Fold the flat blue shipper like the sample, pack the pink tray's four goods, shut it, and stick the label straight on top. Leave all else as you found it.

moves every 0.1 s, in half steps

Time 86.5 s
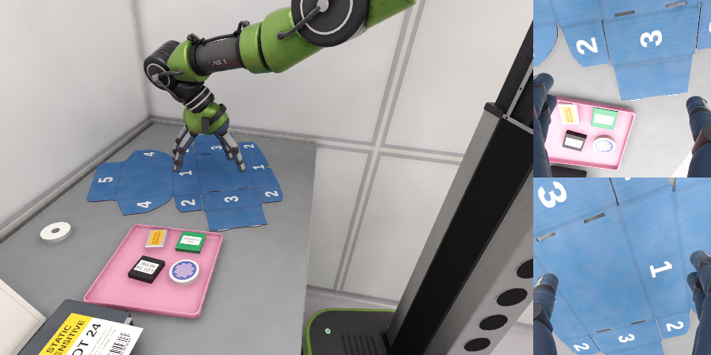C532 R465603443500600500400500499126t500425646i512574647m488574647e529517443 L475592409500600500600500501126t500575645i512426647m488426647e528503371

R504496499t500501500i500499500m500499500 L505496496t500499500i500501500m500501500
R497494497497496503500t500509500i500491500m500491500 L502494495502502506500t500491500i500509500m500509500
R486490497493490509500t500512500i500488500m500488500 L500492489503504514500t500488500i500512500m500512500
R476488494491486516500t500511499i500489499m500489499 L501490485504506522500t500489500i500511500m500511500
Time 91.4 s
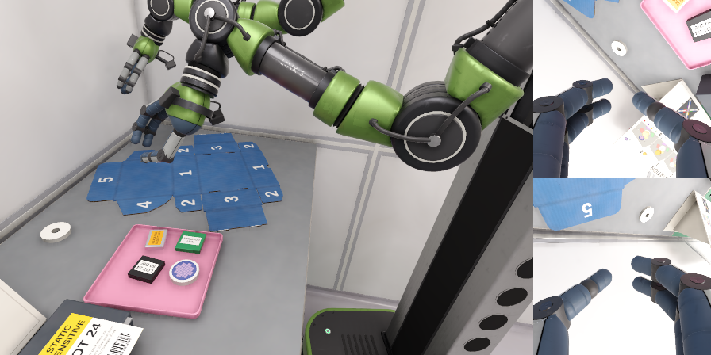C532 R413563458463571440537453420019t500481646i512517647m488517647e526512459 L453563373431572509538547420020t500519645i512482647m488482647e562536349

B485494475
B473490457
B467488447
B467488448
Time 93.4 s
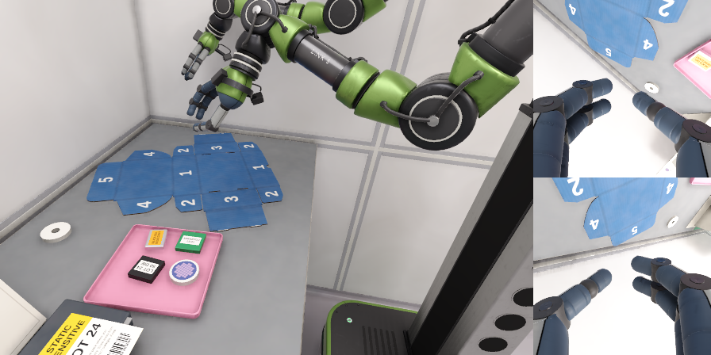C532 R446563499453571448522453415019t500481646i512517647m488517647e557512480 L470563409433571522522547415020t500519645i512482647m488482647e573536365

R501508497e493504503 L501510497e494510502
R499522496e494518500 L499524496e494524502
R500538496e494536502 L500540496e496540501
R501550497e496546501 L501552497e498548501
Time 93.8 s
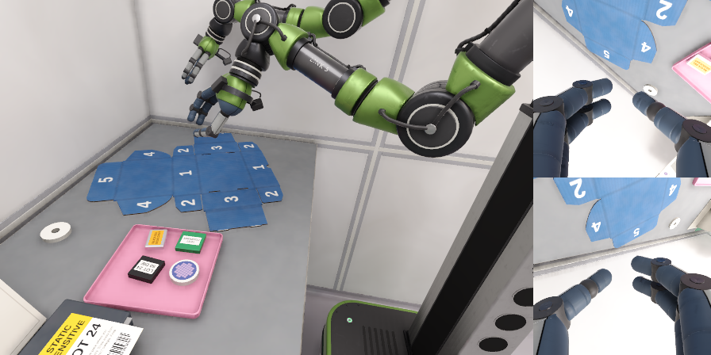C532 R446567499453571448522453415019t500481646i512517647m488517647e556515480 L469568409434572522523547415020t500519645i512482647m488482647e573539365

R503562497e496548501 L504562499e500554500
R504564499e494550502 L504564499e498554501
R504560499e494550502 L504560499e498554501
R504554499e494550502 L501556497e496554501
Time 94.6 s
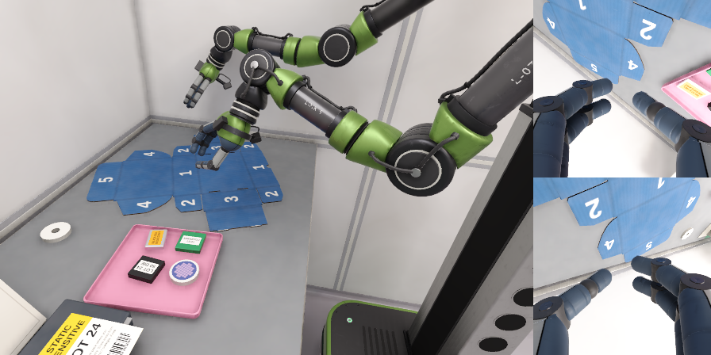C532 R446587499453571448522453415019t500481646i512517647m488517647e556533480 L469587409434571522522547415020t500519645i512482647m488482647e573558364

R503550497e496550501 L503552497e496554501
R503550497e496550501 L504550499e496554501
R503550497e496550501 L504552499e496554501
R503552497e496550501 L502552499e496554501
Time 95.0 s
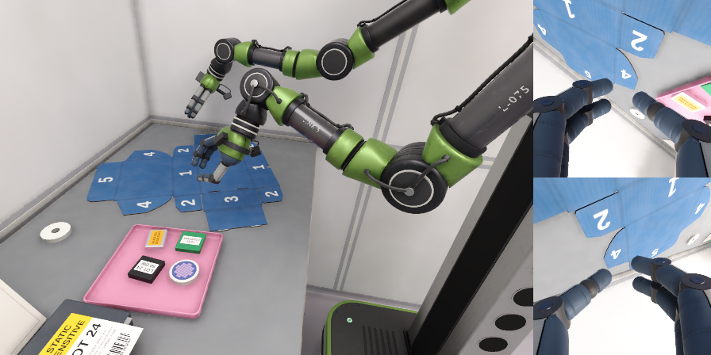C532 R446596499453571448522453415019t500481646i512517647m488517647e556542480 L470596409433571522523547415020t500519645i512482647m488482647e573566364

R502552499e496550501 L501552497e496554501
R502554499e496550501 L501554497e496554501
R502552499e496550501 L501554497e496554501
R503548497e496550501 L501550497e496554501
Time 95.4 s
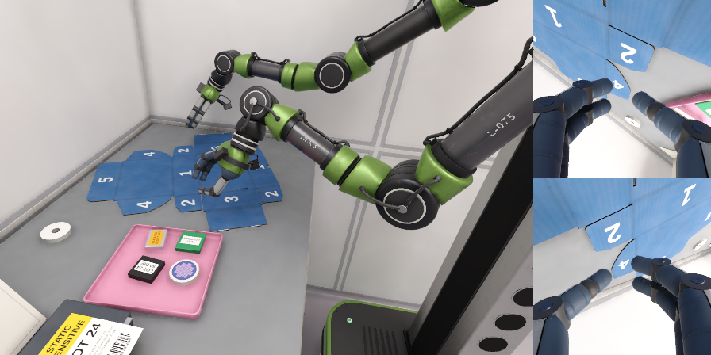C532 R446605499453571448522453415019t500481646i512517647m488517647e556551480 L470605409433571522523547415020t500519645i512482647m488482647e573575364

R503538497e496550501 L501540497e494550502
R503524497e496534501 L502524499e494536502
hold
L502502499
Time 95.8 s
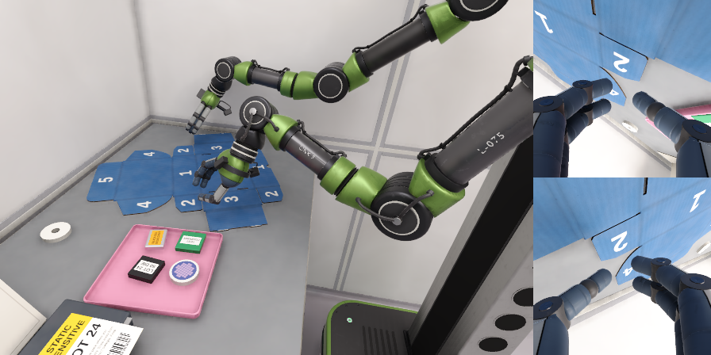C532 R446609499453571448522453415019t500481646i512517647m488517647e556558480 L470609409434571522523547415020t500519645i512482647m488482647e572582365

hold
hold
R497522499 L497522499
R492542501 L493544498
R489556500500498500500 L491558499
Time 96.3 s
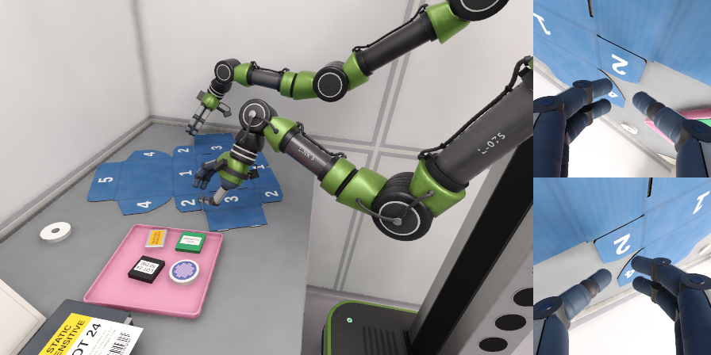C532 R445612499453571448522453415019t500481646i512517647m488517647e556557480 L469612409434571522522547415020t500519645i512482647m488482647e572582365

R491552499 L492556501
R499542498 L496544501
R505530496 L503532503
R512518493 L509518507
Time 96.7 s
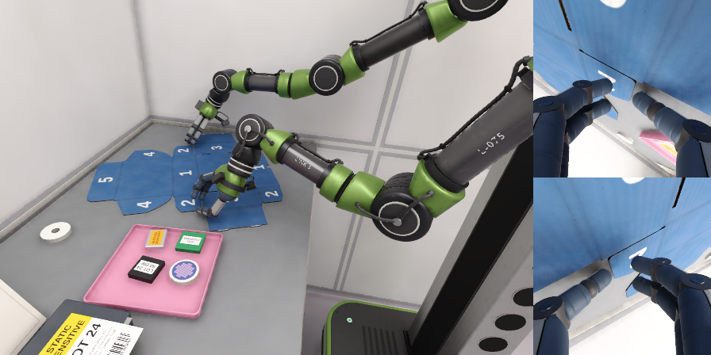C532 R444620499453571448523453415019t500481646i512517647m488517647e553553481 L468620409433571522523547415020t500519645i512482647m488482647e573582364

R520508492 L513508512
R538506494502506499500 L516504509500504500500
R555504498502510499500 L519504504500510500500
R582504502500518500500 L525504499500518500500t500502501
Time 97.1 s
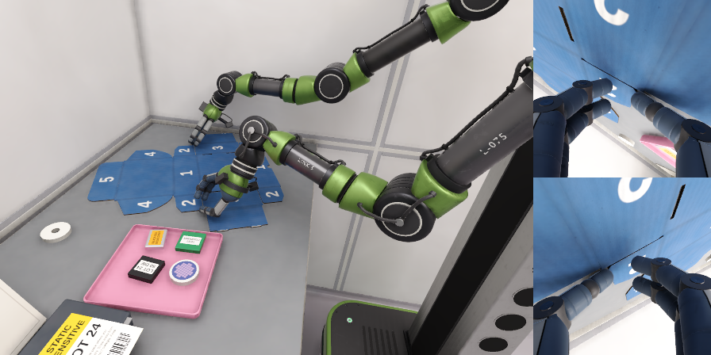C532 R448620499451571450521454414018t500483645i512517647m488517647e558560479 L470620411433571523521547414019t500518645i512482647m488482647e574583364

R607504505499524498500t500497501 L531504497499524498500
R626504504499528498500 L535504497499528498500t500503502
R634504503499528498500 L540504497501530497500
R638504502497528499500t500497501 L544504498502530499500t500504502
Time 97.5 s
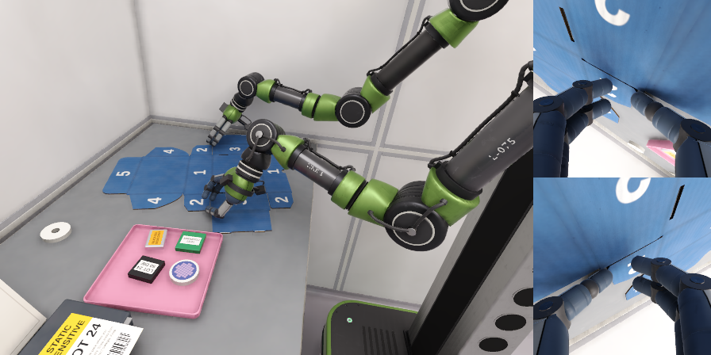C532 R465620501445572457509454412019t500482645i512517647m488517647e577576473 L474620411437571532509547412018t500517645i512482647m488482647e579585361

R637504500497526499500 L549504498502528499500
R638504496497524499500 L557504497500524500500t500504501
R639504493499522498500t500497501 L564506499500522500500t500505501
R638504491499522498500 L570506498499522498500
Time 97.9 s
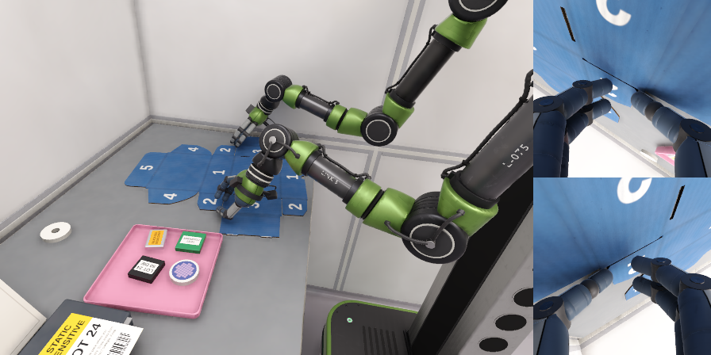C532 R487620501439571465497454411018t500482645i512517647m488517647e596585466 L482620411442571540496547412019t500518645i512482647m488482647e586587356

R635504488499520498500t500496501 L570506498499522498500
R616504485499518498500 L564506494499518498500t500505501
R596504477497514499500 L554506485501514497500
R576504453t500496501 L548506458t500505501
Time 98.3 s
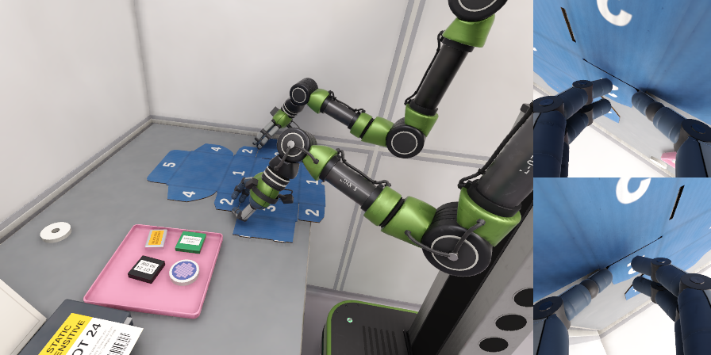C532 R506620500436571472487454412019t500482645i512517647m488517647e613589458 L493620410447571546487547413019t500518645i512482647m488482647e593589351

R561504425 L544506427501506497500
R551504401t500496501 L545506401t500506502
R546506387 L544504388
R541506392 L540504394
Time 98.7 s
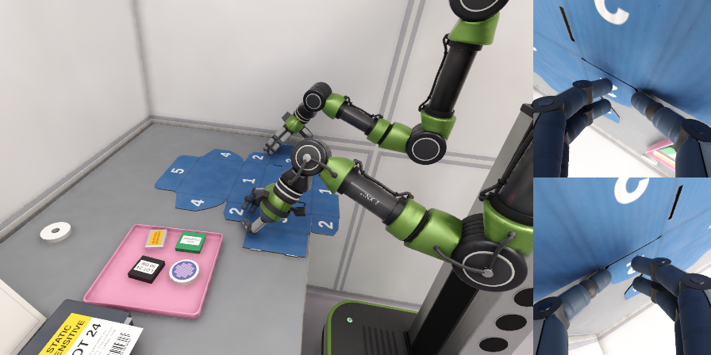C532 R514620487435571473486454413020t500481645i512517647m488517647e625590451 L499620398448571548485547413019t500518645i512482647m488482647e604590344

R535506403 L536504404t500507502
R530506422 L528504423
R524504439 L522504440t500507502
R513502463 L512502459
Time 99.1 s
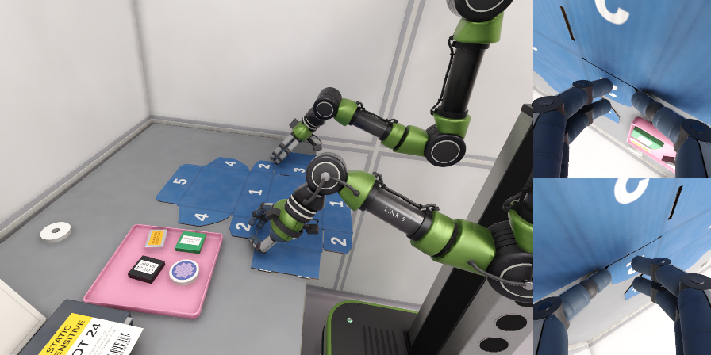C532 R519620474435571473486454413020t500481645i512517647m488517647e634589449 L504620384449571548485547413019t500518645i512482647m488482647e613589340

R505498481 L503498475t500508502
R500498494
R499498496499500498500
R499500498
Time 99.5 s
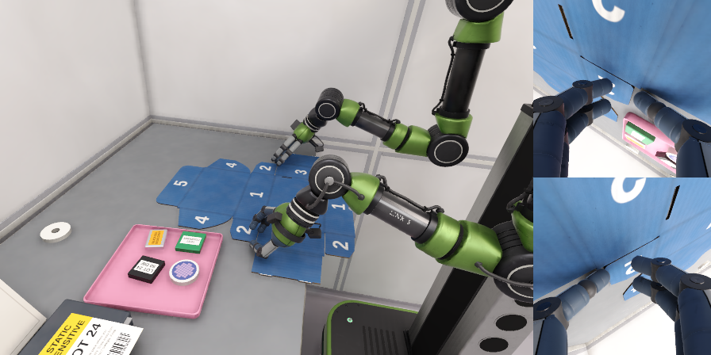C532 R520620471436571472486453413021t500479646i512517647m488517647e635589449 L504620382449571548485547413021t500520646i512482647m488482647e614589340

Rt500499500
Lt500505501
hold
R502496499t500500501 L501498497t500504501
R502486499t500501500e500486500 L501488497e500486500
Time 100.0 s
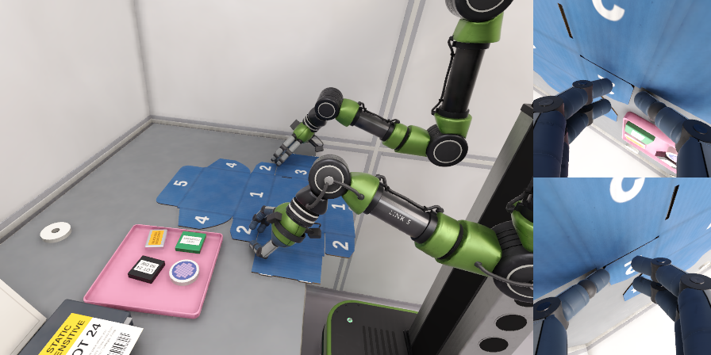C532 R520620471436572472485453413021t500479646i512517647m488517647e634589449 L504620381449571548485547413022t500521646i512482647m488482647e614589340

R502470499e500470500 L501472497t500503501e500470500
R500452500e500454500 L502452499t500501500e500454500
R502436499t500501500e498446501 L502436499t500497499e498446501
R502430499e498444501 L502430499t500496499e498444501
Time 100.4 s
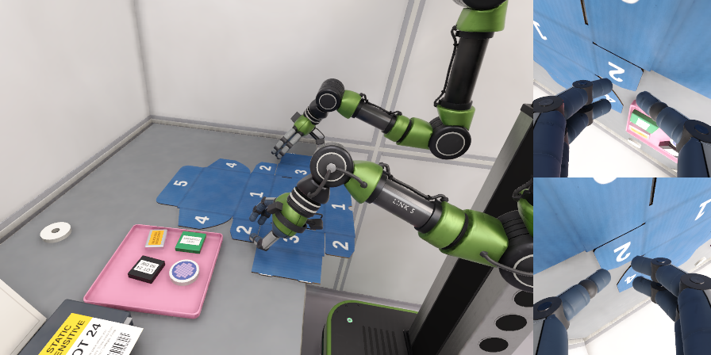C532 R520612471436572472485453413020t500480646i512517647m488517647e634583449 L504612381449572548485547413023t500522646i512482647m488482647e614583340

R502434499e498444501 L502434499e498444501
R502442499e498444501 L502442499e500444500
R502442499e500444500 L502444499t500499500e500444500
R502444499e500444500 L502446499e502444499
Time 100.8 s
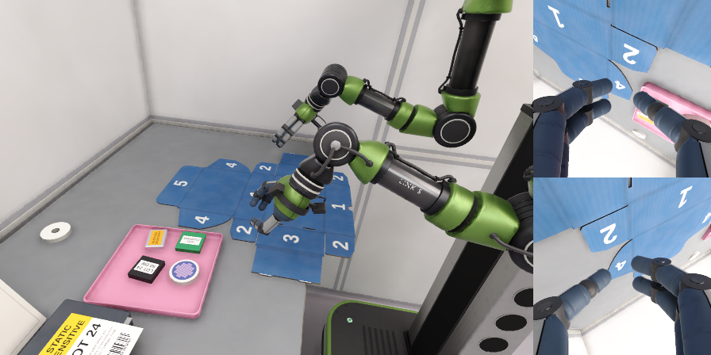C532 R519603471436572472485453413020t500480646i512517647m488517647e634574449 L504603381449572548485547413021t500520646i512482647m488482647e614574340

R502444499e500444500 L502446499e502444499
R502444499e500444500 L502444499e500444500
R502444499e500444500 L502444499e502444499
R502452499e502444499 L502450499e502444499
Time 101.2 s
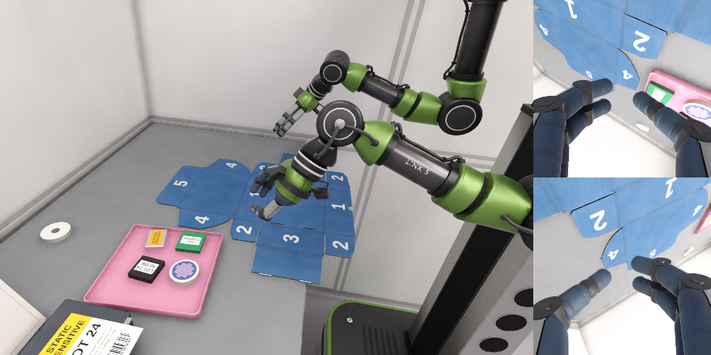C532 R519593471436572472485453413020t500480646i512517647m488517647e634565449 L504593381449572548485547413021t500520646i512482647m488482647e614565340

R502466499e504452499 L502466499e504452499
hold
hold
hold
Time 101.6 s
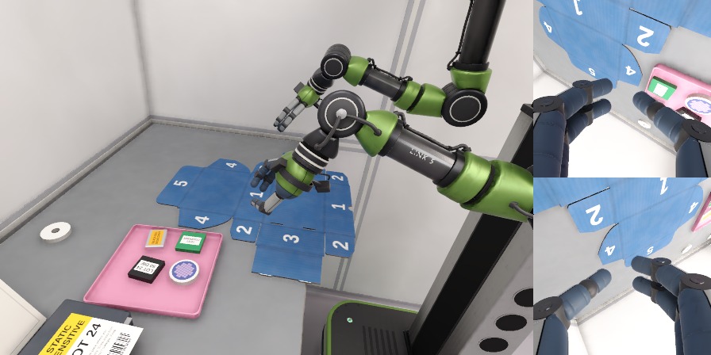C532 R519590471436572472485453413020t500480646i512517647m488517647e634559449 L504590381449572548485547413021t500520646i512482647m488482647e614559340

hold
R534516472499496503500t500495500i500506500m500506500 L472526505504506505500t500505500i500495500m500495500
R567534446499492503500 L440556511509514507500t500503500i500496500m500496500
R595550424499490503500 L412570522512518508500t500511500i500489500m500489500
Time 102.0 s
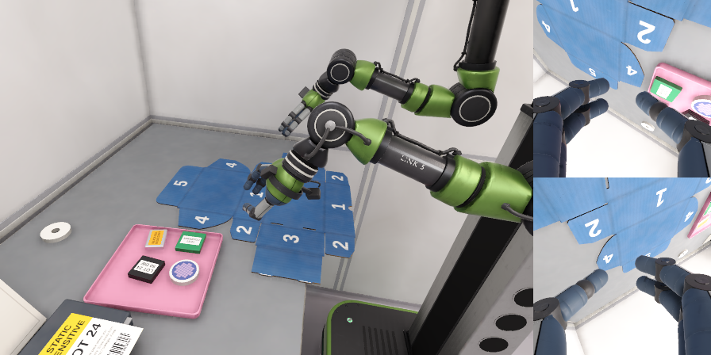C532 R525593467436571471488453413029t500476646i512522647m488522647e640558448 L498596383450569552480549415028t500523646i512478647m488478647e612559341

R605554416499488503500i500502500m500502500 L402560530514518508500t500512500i500488500m500488500
R606556414499488503500 L393534544513514506500
R606556414499488503500 L388512554513512506500
R605556416497488503500 L384496565513512506500
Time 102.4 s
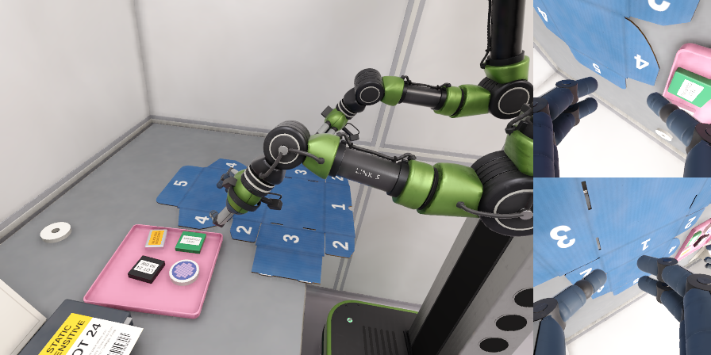C532 R540601454437570467493453412031t500476646i512523647m488523647e660552449 L483601388452564560473554420049t500534646i512468647m488468647e598560345

R605556416497488503500 L382490567512510504500
R606558414497486503500 L382486567512510504500
R603558417499486503500 L382486567512510504500
R582560436 L385486568512510504500
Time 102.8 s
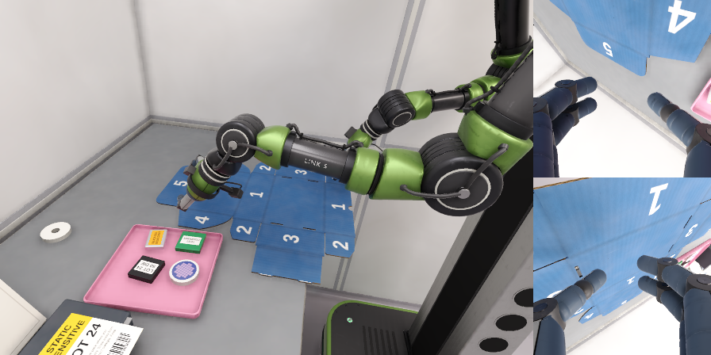C532 R559612439439569462501452412031t500475646i512523647m488523647e673544464 L461600401455558568466559427050t500534646i512467647m488467647e578556351

R555560459498494501500 L390486564512510504500
R528554478498496501500 L421488546
R513544489 L457492523
R506528493
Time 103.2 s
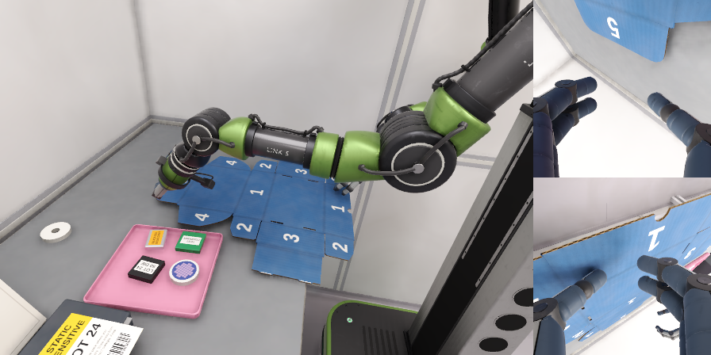C532 R563621435439568460503451413030t500476646i512523647m488523647e672542475 L449599408457554572463562431050t500534646i512467647m488467647e563550356

L500496500501500502500
hold
hold
hold
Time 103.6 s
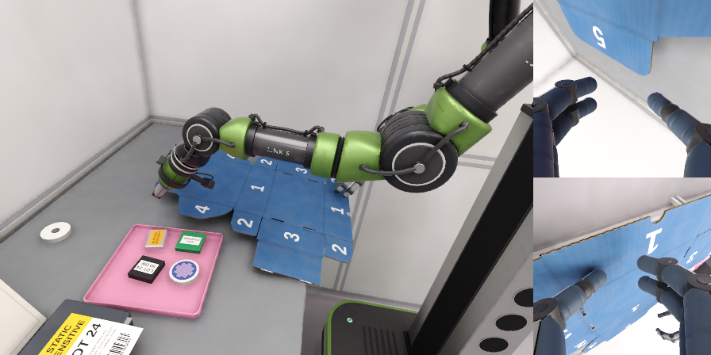C532 R564622435439568460503451413030t500476646i512523647m488523647e671543475 L449598408457554572462562431050t500534646i512467647m488467647e562550356

hold
hold
Rt500499500 L501534504
L500570511
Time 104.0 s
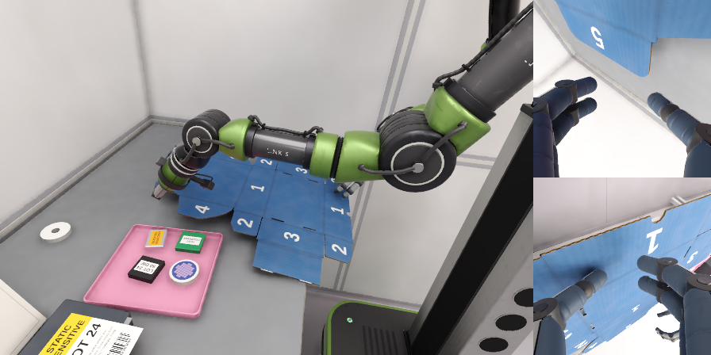C532 R564622435439569460503451413030t500476645i512523647m488523647e671543475 L449601409457554572462562431050t500534646i512467647m488467647e562550356

L501594514
R502500499 L505592517
L510568526
L517542538
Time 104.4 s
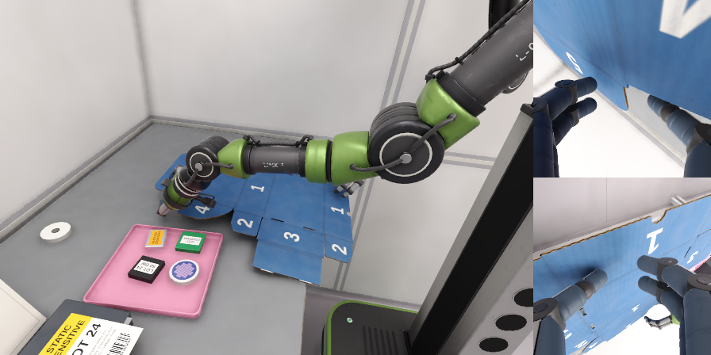C532 R564622435439569460503451413029t500477645i512523647m488523647e671543475 L449615412457554572462562431050t500534646i512467647m488467647e559547358

L522520551
R502496499t500498500 L522508556
R499482503 L517500543
R494466507501500502500t500494500i500504500m500504500 L509498524
